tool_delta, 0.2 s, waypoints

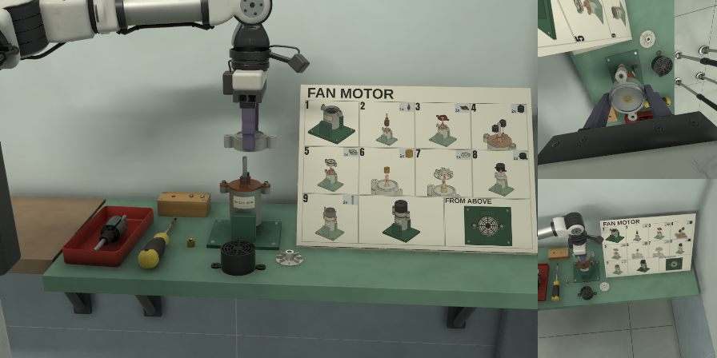R -30 279 978, 0 100 0, -7 0 -100, 58. Camera 472, 0 34 94, 100 0 0

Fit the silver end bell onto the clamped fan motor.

R490493511500499500496
